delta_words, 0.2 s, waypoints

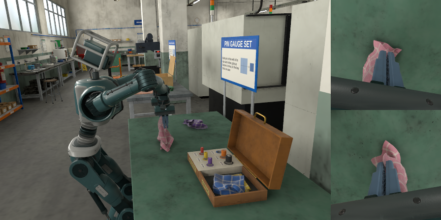R -19 473 1414, 3 100 0, -99 3 -16, 3. L -51 471 1638, 2 100 2, 99 -3 15, 2. Base. Camera 634, -1 26 97, 100 5 0

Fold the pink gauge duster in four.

R left 14 down 19 near 2 tipright 1 close 2 L left 13 down 19 near 2 tipaway 0 close 2
